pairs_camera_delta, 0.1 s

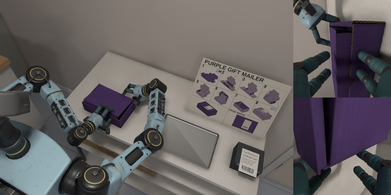R -94 -8 1238, -67 18 72, -60 -70 -38, 47, tips 18 -31 131, 19 32 131, -19 30 131, -19 -29 131. L -193 76 1117, 42 -39 82, -23 83 51, 48, tips 19 35 130, 19 -29 130, -19 -29 130, -19 35 130. Base. Camera 1029, 3 -60 -80

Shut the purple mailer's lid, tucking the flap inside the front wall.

R: position x=-3 y=+2 z=-2 rotation rx=+0.0 ry=-0.3 rz=-0.3 grip=-1 thumb thumb_x=+1 thumb_y=+1 thumb_z=+0 index index_x=+0 index_y=+0 index_z=+1 middle middle_x=+0 middle_y=+0 middle_z=+0 ring ring_x=+0 ring_y=+0 ring_z=+0 | L: position x=-6 y=+9 z=-4 rotation rx=+0.0 ry=+0.0 rz=+0.0 grip=-30 thumb thumb_x=+0 thumb_y=-17 thumb_z=-2 index index_x=+0 index_y=+20 index_z=-5 middle middle_x=+0 middle_y=+20 middle_z=-5 ring ring_x=+0 ring_y=-24 ring_z=-4 | base forward=+0 left=+0 turn_left=+0.0
